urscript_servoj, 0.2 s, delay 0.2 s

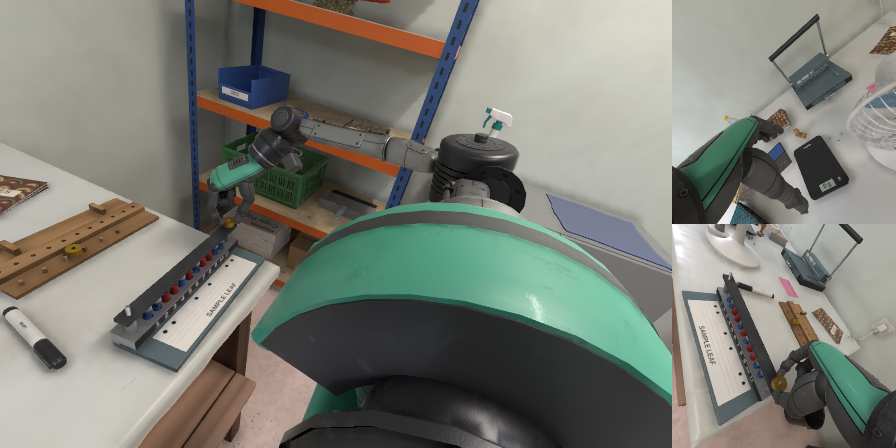R joints 85 102 -82 87 128 -61 -65, 426 -543 839, 0 1 -100, 77 63 1, 7, tips 14 31 123, 21 63 125, 7 44 64, -10 40 57, -21 41 52. L joints 104 53 -45 106 73 -109 41, 515 242 1132, 0 0 -100, -100 0 0, 96, tips 15 12 123, 21 -106 124, 4 -106 125, -13 -107 122, -28 -104 102. Torso joints 164. Base. Head -72 30. Camera 130 -86 1223, 15 -82 -55, -93 -31 22
servoj([1.4787, 1.7756, -1.4254, 1.5271, 2.2387, -1.0631, -1.1384]) # right
rq_move(236) # right
set_thumb([0.014, 0.031, 0.123]) # right
set_index([0.021, 0.063, 0.125]) # right
set_middle([0.007, 0.044, 0.064]) # right
set_ring([-0.010, 0.040, 0.057]) # right
set_little([-0.021, 0.041, 0.052]) # right
servoj([1.8137, 0.9284, -0.7827, 1.8475, 1.2712, -1.8989, 0.7212]) # left
rq_move(0) # left
set_thumb([0.015, 0.012, 0.123]) # left
set_index([0.021, -0.106, 0.124]) # left
set_middle([0.004, -0.106, 0.125]) # left
set_ring([-0.013, -0.107, 0.122]) # left
set_little([-0.028, -0.104, 0.102]) # left
set_torso([0.164])
set_base([0.000, 0.000, 0.0000])
set_head([-1.2554, 0.5243])

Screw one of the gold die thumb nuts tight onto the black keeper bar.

servoj([1.4708, 1.8657, -1.4424, 1.6838, 2.0974, -0.8582, -0.7833]) # right
rq_move(255) # right
set_thumb([0.021, 0.059, 0.112]) # right
set_index([0.019, 0.037, 0.114]) # right
set_middle([0.007, 0.045, 0.063]) # right
set_ring([-0.010, 0.043, 0.056]) # right
set_little([-0.021, 0.041, 0.051]) # right
servoj([1.8140, 0.9255, -0.7846, 1.8466, 1.2693, -1.8991, 0.7223]) # left
set_base([0.000, 0.000, 0.0002])
set_head([-1.2543, 0.5240])
